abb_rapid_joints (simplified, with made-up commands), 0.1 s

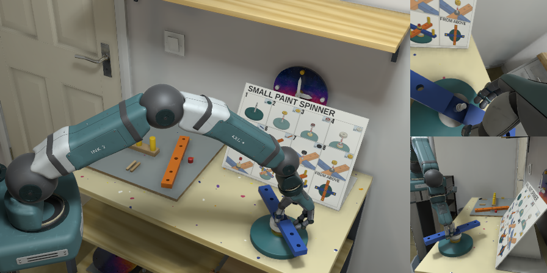R joints 5 56 73 33 7, 704 -32 99, -31 10 -94, 93 -18 -33, 44, tips 15 17 124, 21 76 125, 4 77 125. Torso joints 741. Camera 171 -995 1135, 23 78 -57, 96 -27 2
MoveAbsJ [4.6,55.8,72.8,33.3,7.4], v10, fine, tool0;
g_MoveTo 44.2;
Set_thumb [15.2,17.2,124.4];
Set_index [21.5,76.2,125.2];
Set_middle [4.0,76.6,125.4];
Set_torso [740.6];

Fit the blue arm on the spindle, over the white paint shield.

MoveAbsJ [5.2,54.7,74.8,33.5,7.8], v80, fine, tool0;
g_MoveTo 44.0;
Set_thumb [15.5,16.8,124.4];
Set_index [22.0,76.5,125.1];
Set_middle [3.9,76.5,125.4];
